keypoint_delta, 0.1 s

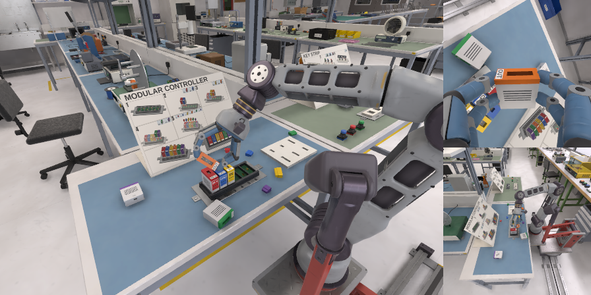R -49 365 503, -61 75 -26, -79 -61 7, 51, tips 18 -33 146, 18 34 146, -18 34 146, -18 -33 146. Base. Camera 520, -2 55 83, 100 4 0

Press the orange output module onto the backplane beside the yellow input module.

R528511531469465467499487495t500525492i500464487m500463487r500534488
